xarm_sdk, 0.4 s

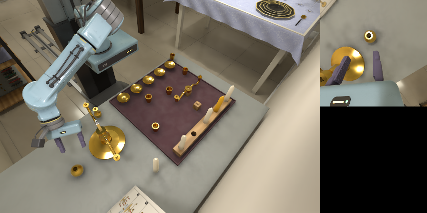R 552 -452 101, 49 -26 -83, -47 -88 0, 58. Camera 942 -390 684, -39 42 -82, 72 70 2
arm.set_servo_cartesian([552.5, -452.4, 100.7, -179.8, -34.0, -28.3])
arm.set_gripper_position(680)

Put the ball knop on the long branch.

arm.set_servo_cartesian([573.7, -479.3, 59.8, -180.0, -33.8, -30.0])
